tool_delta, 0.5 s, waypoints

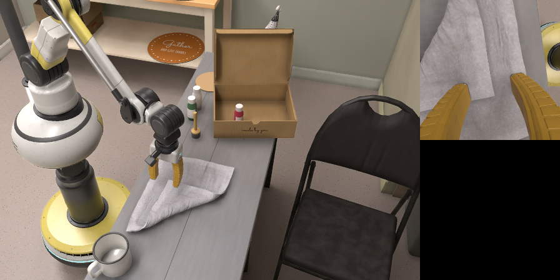R -146 998 837, -10 99 2, -94 -10 33, 58. Camera 1054, 0 70 71, 100 0 0

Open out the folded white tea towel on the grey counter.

R496496537500499499488
